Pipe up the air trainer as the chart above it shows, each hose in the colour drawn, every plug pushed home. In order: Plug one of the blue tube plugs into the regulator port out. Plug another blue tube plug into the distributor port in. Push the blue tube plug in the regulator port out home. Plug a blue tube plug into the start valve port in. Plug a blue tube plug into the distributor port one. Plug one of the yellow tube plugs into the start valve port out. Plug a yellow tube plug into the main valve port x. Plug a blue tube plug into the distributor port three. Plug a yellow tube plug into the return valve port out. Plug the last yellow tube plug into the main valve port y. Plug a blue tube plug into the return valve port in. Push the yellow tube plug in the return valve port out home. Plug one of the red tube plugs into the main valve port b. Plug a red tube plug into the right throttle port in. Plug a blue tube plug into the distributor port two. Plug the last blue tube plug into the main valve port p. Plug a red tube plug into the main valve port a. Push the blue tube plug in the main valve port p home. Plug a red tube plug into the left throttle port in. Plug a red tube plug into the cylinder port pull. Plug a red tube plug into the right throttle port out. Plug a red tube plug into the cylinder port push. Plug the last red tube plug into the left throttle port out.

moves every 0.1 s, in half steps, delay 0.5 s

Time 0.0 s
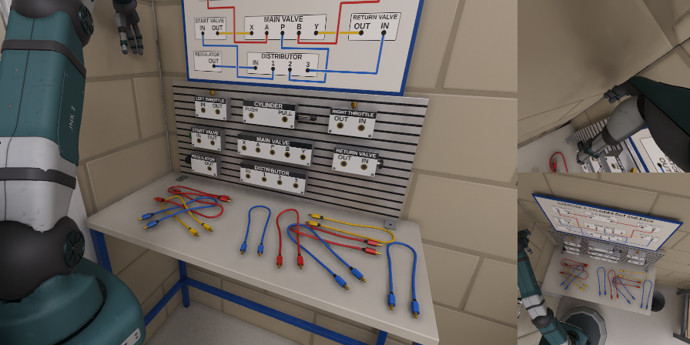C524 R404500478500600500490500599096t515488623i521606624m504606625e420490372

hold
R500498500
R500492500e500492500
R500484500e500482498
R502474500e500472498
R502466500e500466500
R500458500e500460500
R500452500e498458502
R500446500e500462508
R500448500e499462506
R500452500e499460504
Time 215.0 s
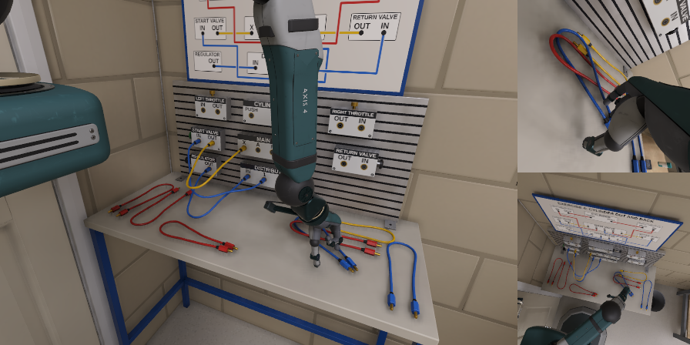C524 R542612385514598485574500568047t515505623i515590624m507543574e500473362

R480500471500504500500t500499500
R482500473
R491492484500502500500
R501482496t501502498i500496495
R511470502t500505493i500495492
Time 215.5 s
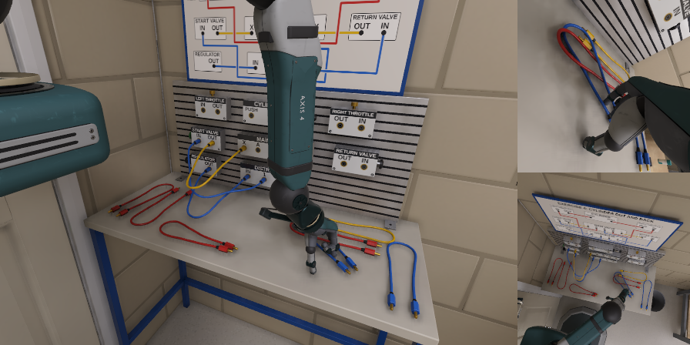C524 R538613380514598485575500566047t515505623i515590624m507543574e501473361

R522464506500502500500t500507489i500491485
R538474509502504502500t501511485i501492487
R552490514502506502500t500507498i500496499m500500499
R558500517505508503500t500503496i501498497m500501500
R560502515505508503500t501509496i502491498
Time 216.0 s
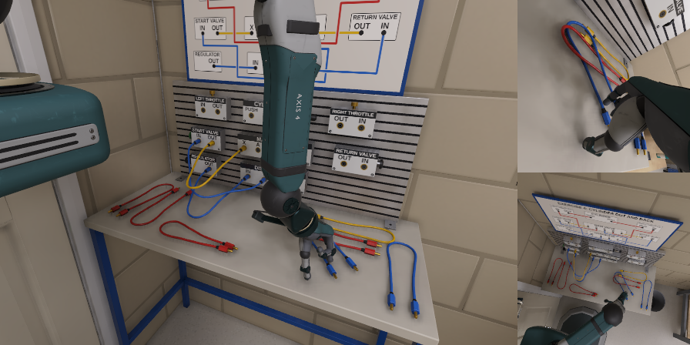C524 R536612376514598484576500565046t515504623i515588623m507543574e501472359

R560502515504508501500t501508494i501492496
R558500513504508501500t501507497i501494499
R536500509t500501499i500495500
hold
Rt500499500
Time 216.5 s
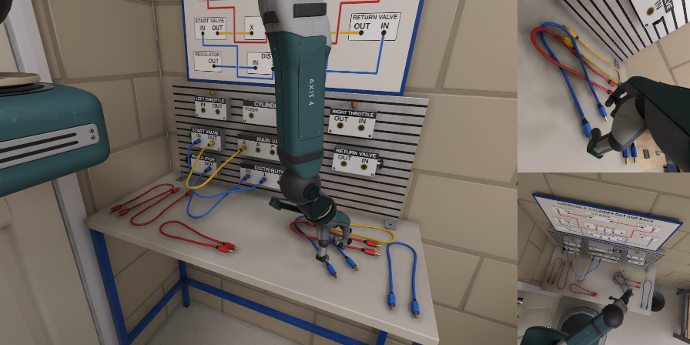C524 R547607380511598486579500561029t516516611i516577610m507544574e502469358

Rt500503500
Rt501504500
Rt501504499i501496498m500500499
R500510500t501502500i500500499m500499500
R500530500t500501500i500501500
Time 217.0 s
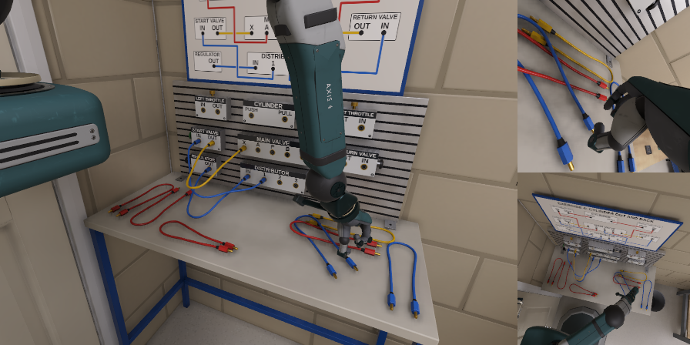C524 R557607382510599487582499557017t517523606i517567608m507544574e502472357

R500542500
R502540500
R500532500
R500524500500500500500
R500514500
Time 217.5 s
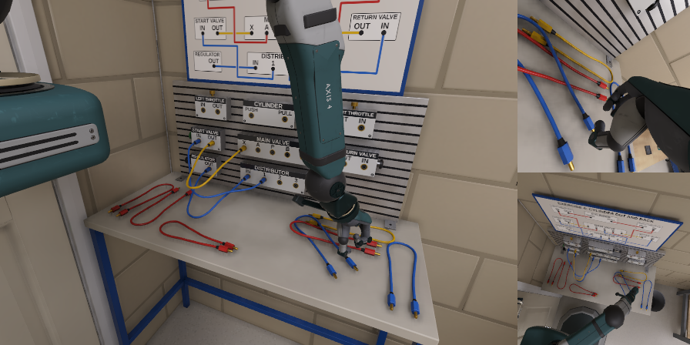C524 R557608382510599487582499558012t518527606i518565607m507544574e503474357

hold
R500502500
Rt500505500i500495500
hold
hold
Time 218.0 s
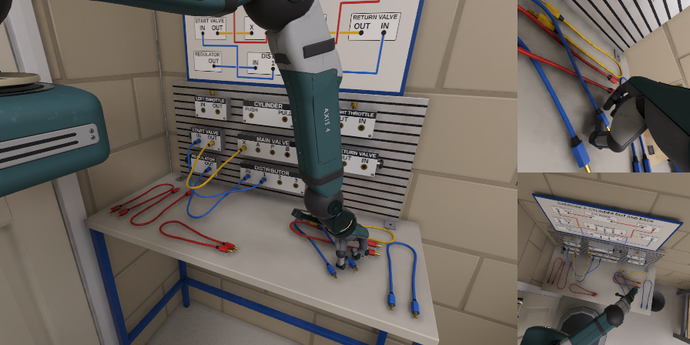C524 R557617382510599487582499558012t517527606i517567607m507543574e503482357

Ri500496501
Ri500496501
Rt500502500i500496501
Rt501501499i501497499
Rt502510495i502491495m500500498
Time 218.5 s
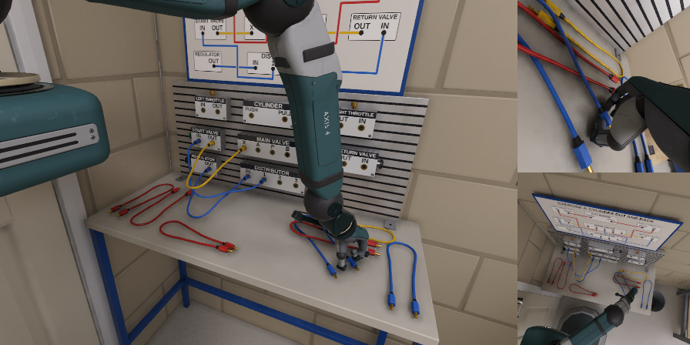C524 R557618382510599487582499557007t517531606i518563607m507543574e503482357

Rt502517490i503485490m500500497
Rt502519489i503484490m500500497
Rt502519489i503483490m500500497
Rt502515492i502486493m500500497
Rt502511495i501490496m500500497
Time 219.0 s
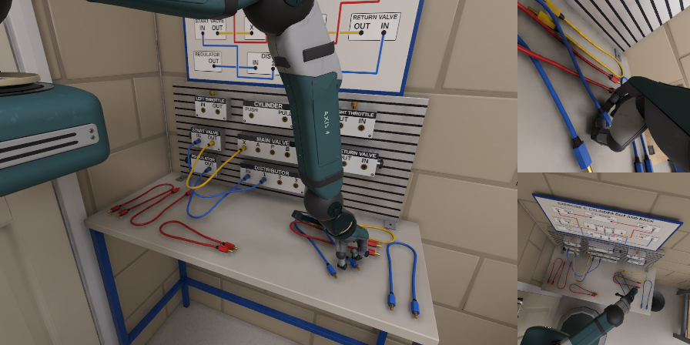C524 R557618382510599487582499557002t518533606i519558607m507543574e503482357

Rt501507497i501493498m500500497
Ri501493497m500500497
R500496500m500500497
R500476500498498500500
R500454500496494501500t502509495m500501497
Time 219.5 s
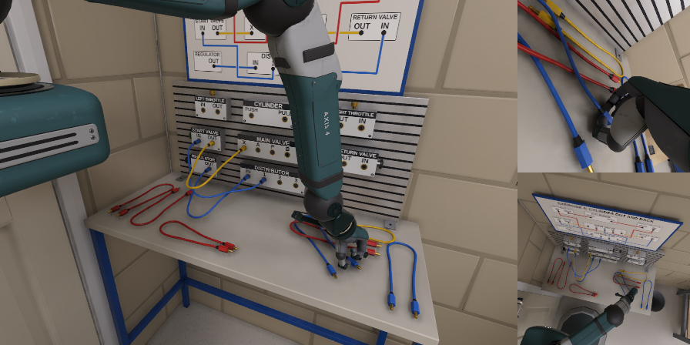C524 R557618382510599487582499558000t517535606i519557606m507543569e503482357

R498440500490486500500
R498440502484478499500
R498456502480472500500t501509495i502492496m500501499
R499476504478470500500t501509496
R499486504478468500500t501508496
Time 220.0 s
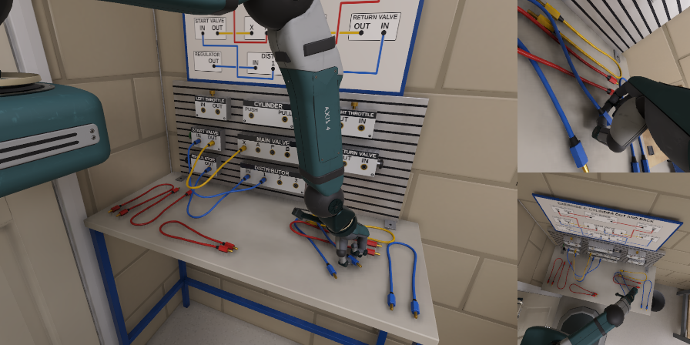C524 R557614382510599487581500558001t517534606i519557607m507543565e503480357

R499488504480468500500
R495488507480468500500
R492490512480468500500
R486494521482466500500
R478498531484464499500
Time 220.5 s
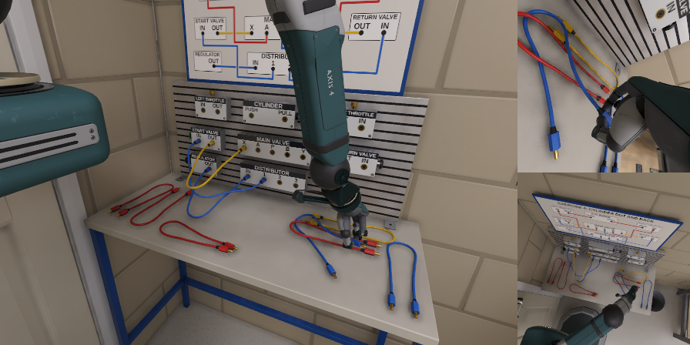C524 R557603382515595474566510574001t518535606i520557607m507545563e501468358

R475500538484464499500
R473502538485464499500
R473502538485464499500
R473502538485464499500
R473500540485464499500
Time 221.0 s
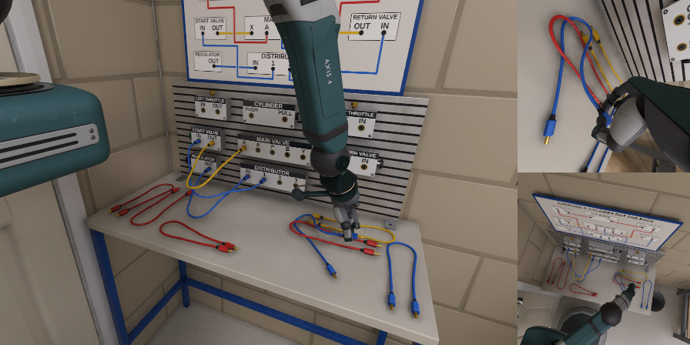C524 R554601386527589462539526588001t518535606i520557607m507545563e499465362

R473500538485464499500
R473500538487464498500
R475500538487466498500
R473502538487464498500
R473502536487464498500
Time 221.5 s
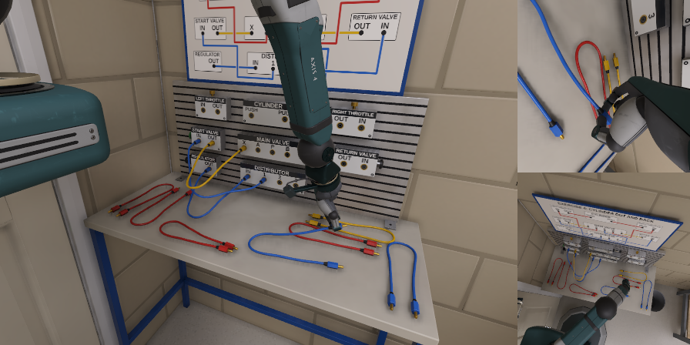C524 R548601395541583461510538592001t518535606i520557607m507545563e495465369

R473502536487464498500
R473500538487464498500
R473500536487462498500
R473500536487462498500
R474500536487464498500
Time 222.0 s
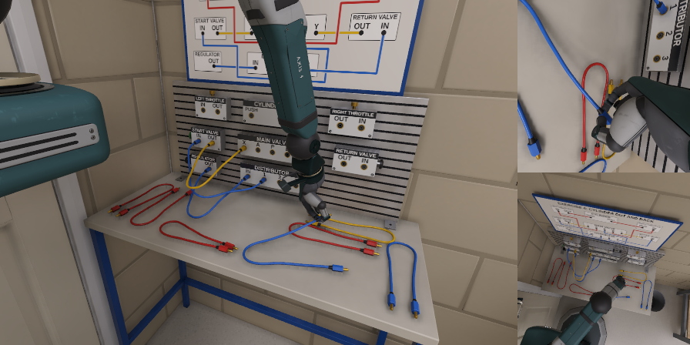C524 R543601404553578466484548586001t518535606i520557607m507545563e491466374

R474500536489464498500
R474500536489464498500
R474500536489462498500
R475500538489462498500
R474500536489462498500
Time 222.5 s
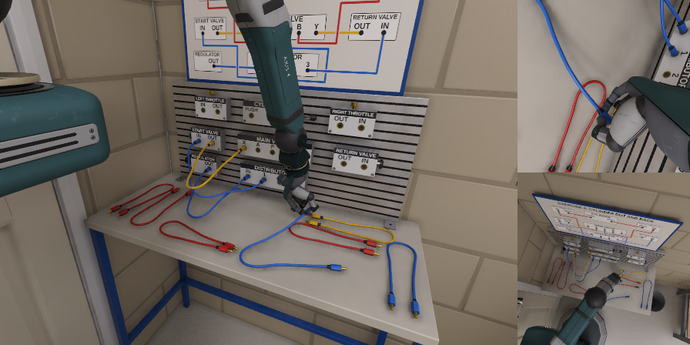C524 R536601415565573478456559568001t518535606i520557607m507545563e486467381

R475500538489464498500
R477500539490466500500
R489500549492472500500
R505500556496482501500
R516500558498490500500
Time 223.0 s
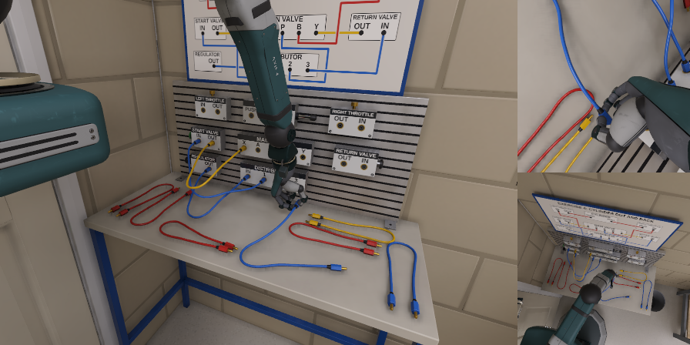C524 R529601425571570495438566543001t518535606i520557607m507545563e481468386

R518500549t502509496i501491495
R512498530t502511495i501489494
R504498511i501490494
Rt501508497i500492496
hold
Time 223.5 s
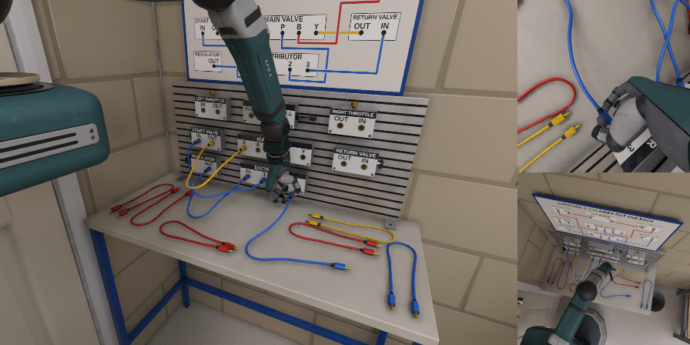C524 R528601437571570505431568526001t518535606i520557607m507545563e478472389

hold
hold
hold
hold
hold
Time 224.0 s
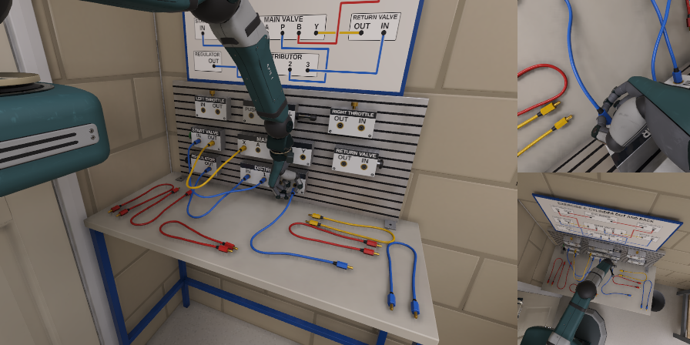C524 R530601442571570506431568525001t519534606i519557607m507545563e477476390

R502500508498498500500
R503500514496496503500
R503502514496496503500
R504500511
R504500507
R504500507
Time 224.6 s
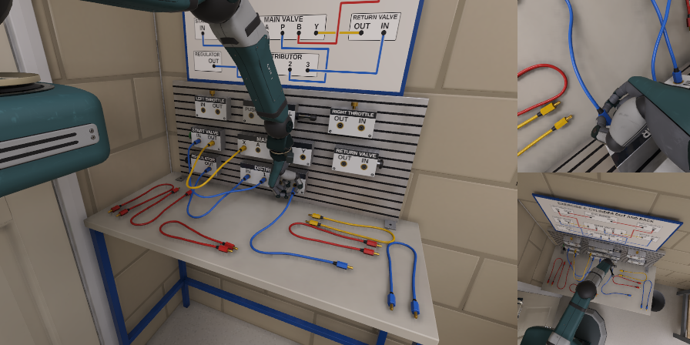C524 R530601443571570506431568524001t519534606i519557607m507545563e477477391

R504500507
R504500507
R503498505
Rt501510495i502491495
Rt501513493i502489493
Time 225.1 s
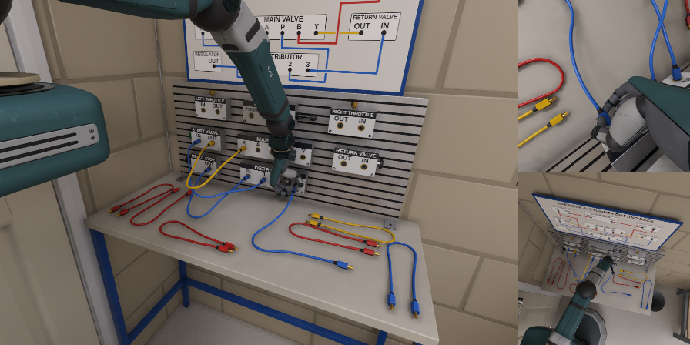C524 R531601445570571506430568522001t519534606i519557607m507545563e477480391

Rt501514492i502487492
Rt501517490i503485490
R499496506t502519489i504483489
R497494507502500500500i502483488
R498490509t502519489i504482488
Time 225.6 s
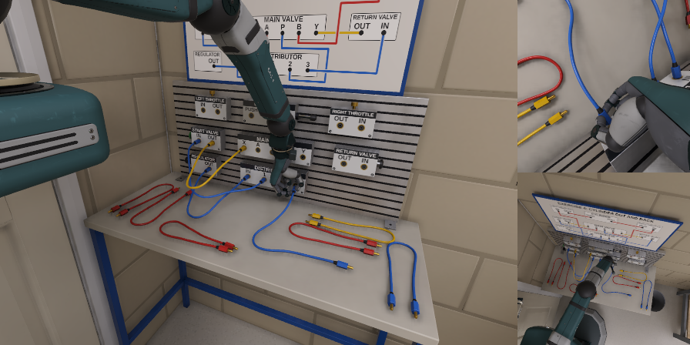C524 R531601446570571506430568522001t519535606i519557607m507545563e477481391

R500490510t501519489
R503490514502500498500
R505492515504498497500
R507492515
R507492517504498497500
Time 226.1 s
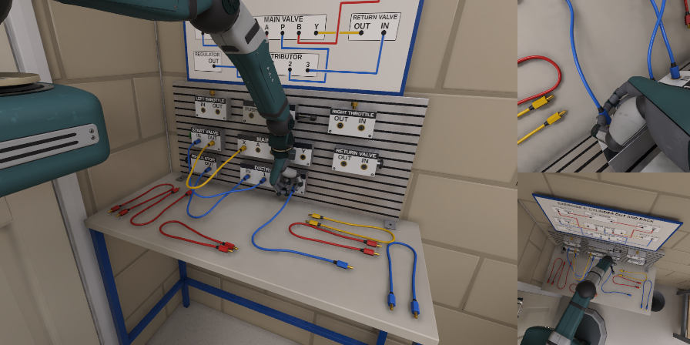C524 R530600447570571506430568522000t520536605i519557607m507545563e477480391

R508492521
R511492522
R511492524
R511492526
R511492524
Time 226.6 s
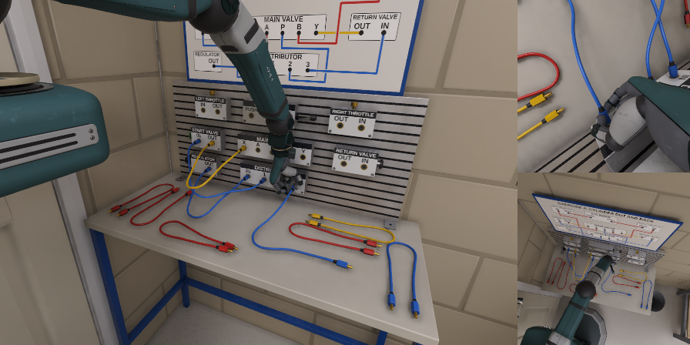C524 R531600448571570507430568522000t520536605i519557607m507545563e476481392

R510492518
hold
hold
hold
hold
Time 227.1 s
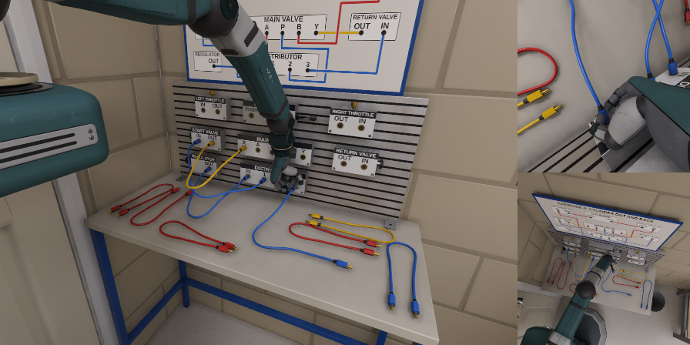C524 R532600450571570508430568522000t522536605i519557607m507545563e476482392

hold
R510492520
R511492522
R511492524
hold
R511492524
hold
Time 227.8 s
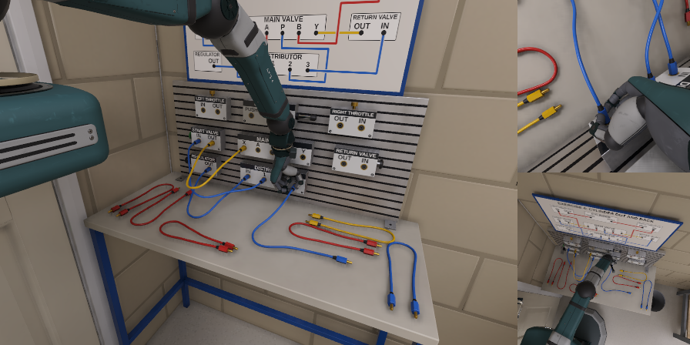C524 R532600450571570508430568522000t522536605i519557607m507545563e476483392

hold
R510492518
R506494511502500498500
R505494505
R502496500
R499496496
R496498493500504500500
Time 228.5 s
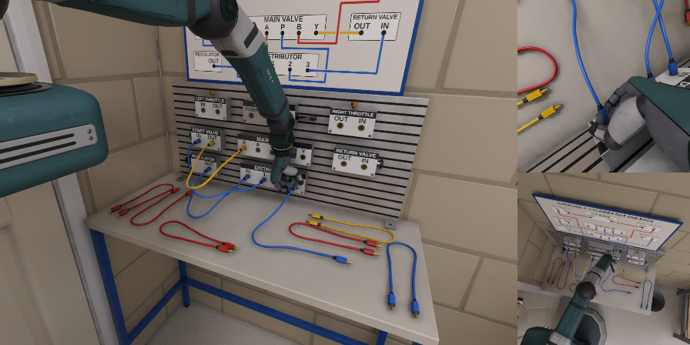C524 R532600450571570508430568522000t523536605i519557607m507545562e476483392

R498498492
hold
R499500494
hold
hold
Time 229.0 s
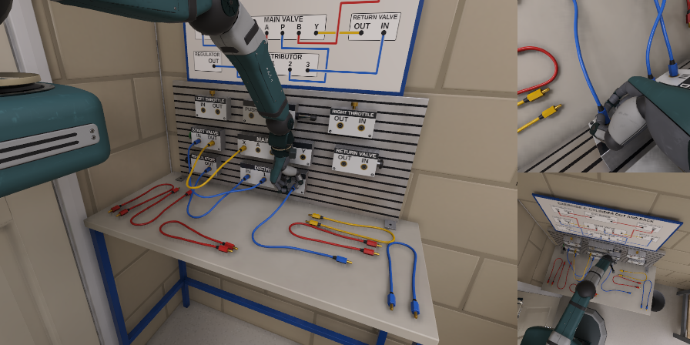C524 R531600449572569509431569522000t521536605i518557608m507545563e476481392

R500498500
hold
hold
hold
R500500500
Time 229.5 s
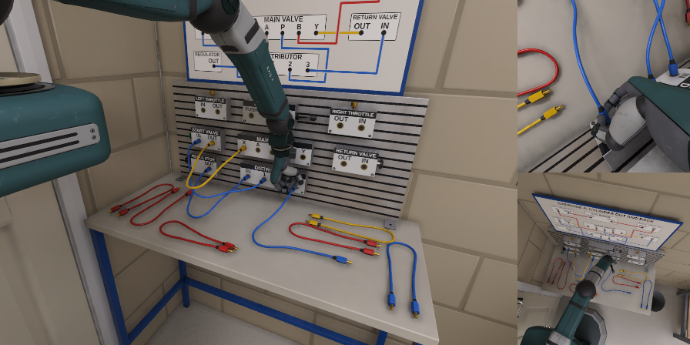C524 R532600449571569508431569523000t520536605i518557608m507545563e476480392

hold
hold
Rt502519488
Rt502517490i504483489
R498500498t501508496i502491496
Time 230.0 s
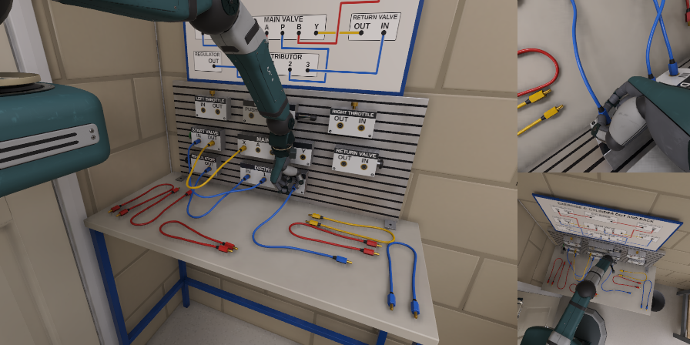C524 R532600449571570508431568523000t520536605i518557608m507545563e476481391

R495500497t500499500i500500501
R489492494500498500500t500497500i500502500
R480484492t500499500i500499499
R472478481500498500500i500501499
R465478466t500499500i500501499
R462482454t499494502i499508500m500499505
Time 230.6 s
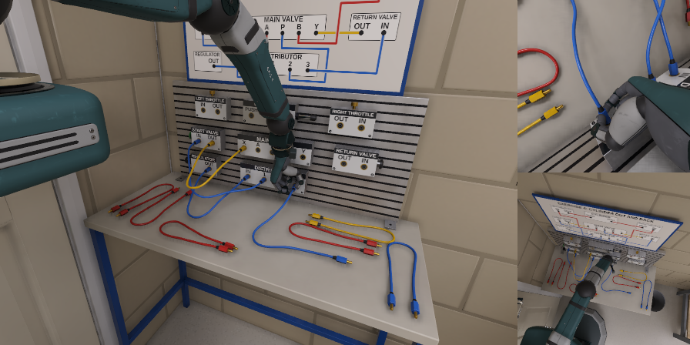C524 R532600449571569508431569523000t520536606i519558608m507545563e476481391

R461484449t498494502m500498507
R472490463t498495501m500499508
R489496484t498498499m499500506
Rm499500505
R502500500
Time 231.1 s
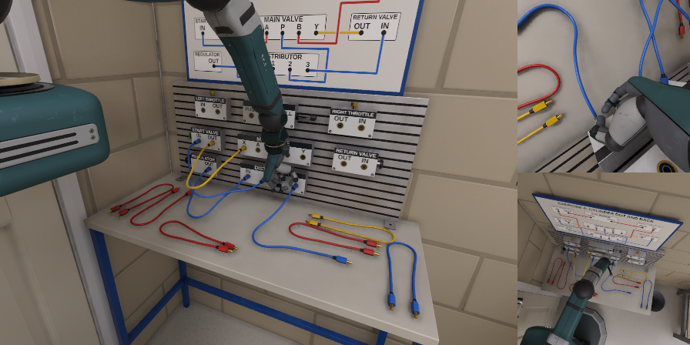C524 R524595442571569509431569522005t520532606i518561608m507545563e475469391

Rm500500502
R502498498504510501500
R505498497509526502500
R509498494511536504500
R509498492511536504500t500499500
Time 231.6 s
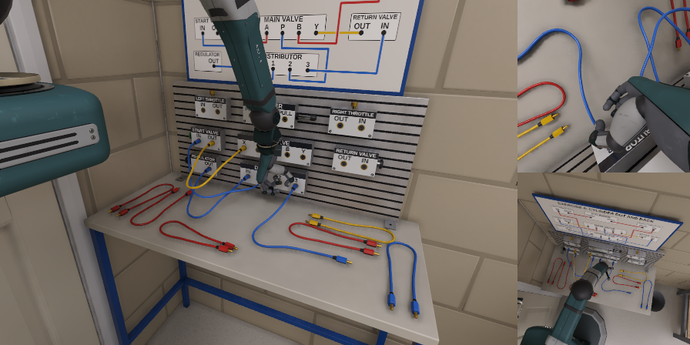C524 R520594437571569509430569522012t517528606i517566608m506543573e474464390

R509496492513536504500
R507496493513536504500
R509498492513538505500
R509498494513536505500
R509496494513536505500
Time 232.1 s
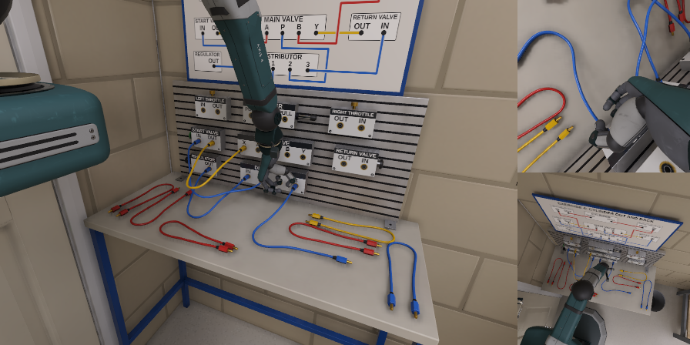C524 R522594436571571499436565541012t517527606i517566608m506543574e475463389

R509496492513536505500i500501499
R508496490513536505500
R511496492513536505500
R511496494515536505500
R509498492515536505500
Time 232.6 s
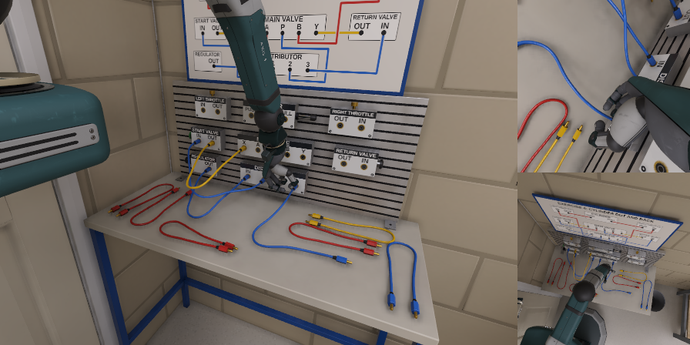C524 R524593434566574486450557565013t517527606i517566608m506543574e476462388

R508498490514534507500
R510496490514534507500
R511496492516534507500
R511496492516534507500
R510496490516534507500
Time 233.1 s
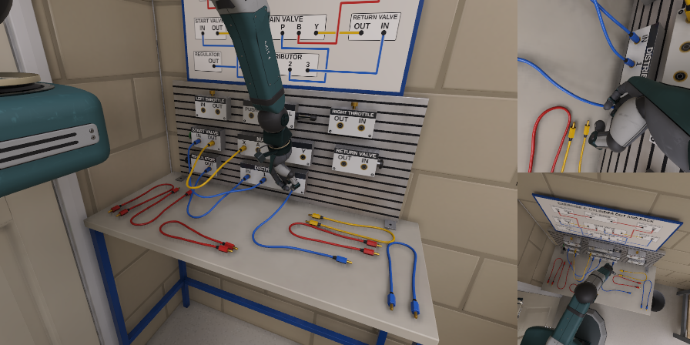C524 R526592431554581475475544586013t517527606i518567607m506543574e478461386

R510496490518536507500
R510498490518534507500
R510496490518534507500t500499500
R510496490518534509500
R510496490516534509500
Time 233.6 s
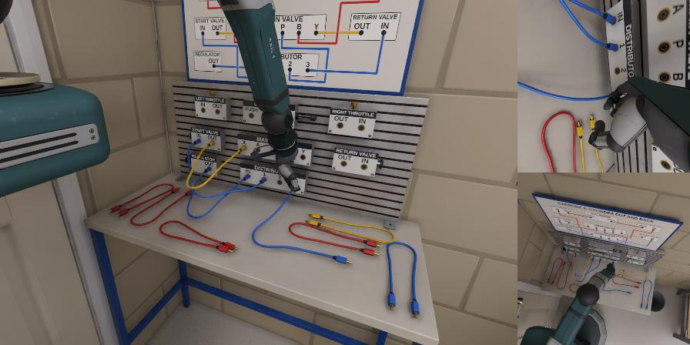C524 R528592428539587472501530595013t517527606i517567607m506543574e480459384

R512498489516532509500
R512498489518532509500
R512498489518534509500
R513500491518534509500i500501500
R515500493518532509500
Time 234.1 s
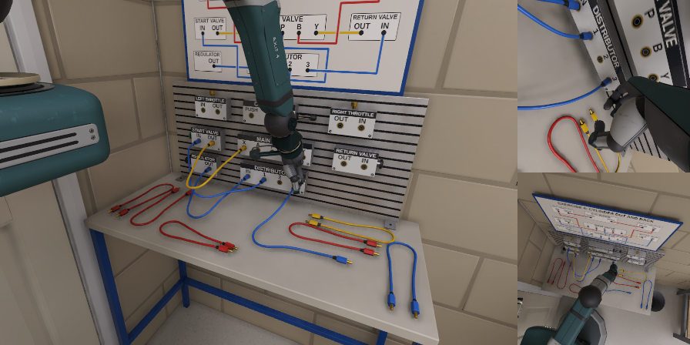C524 R530591426526593475527517595014t517526606i518567607m506543574e482458382

R515500493518532509500
R517500495518532509500
R520502496518534511500
R525504503518534511500
R531506510517532513500
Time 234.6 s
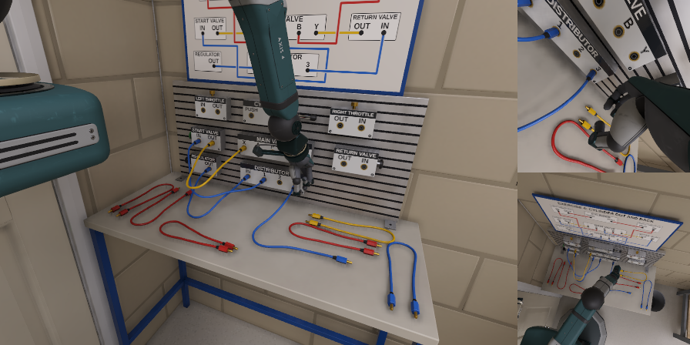C524 R533591424511598486556505583015t517526606i517568607m506543574e485458379

R540512516515532513500
R547514523515532515500
R546526526513530516500
R540540525511526514500
R526556519508516509500
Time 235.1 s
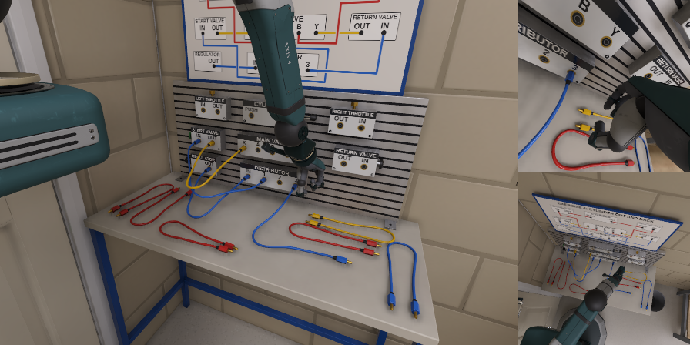C524 R538592425499600501578500563015t517526606i517568607m506543574e487461377

R508566511
R499552504
hold
hold
R500500498
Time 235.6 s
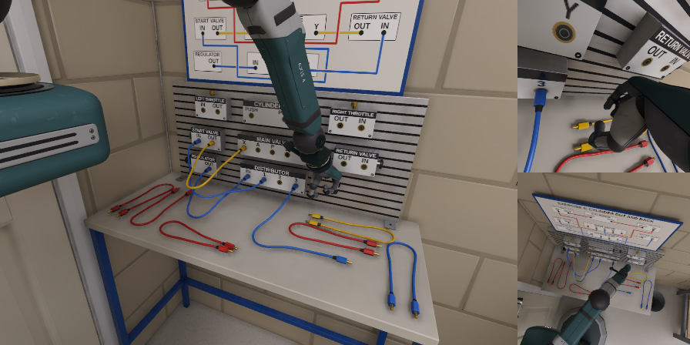C524 R548600432488598513590506543015t517526606i517568607m506543574e491475377

hold
hold
hold
hold
R498500500
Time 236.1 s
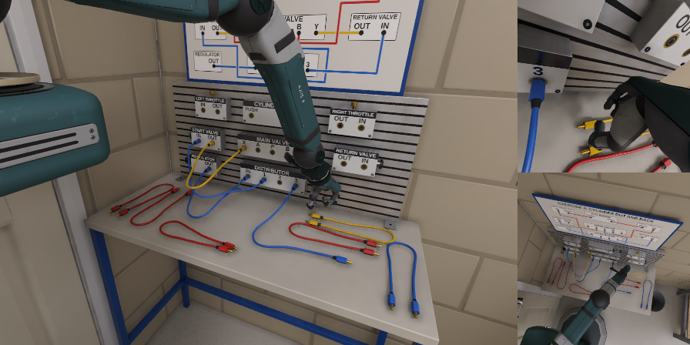C524 R548607432488598514590505542015t517526606i517568607m506543574e491482378

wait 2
R498518500502500498500t500499500
R496538503503500495500
R496544503503500495500
R498534502504500497500
R498526500
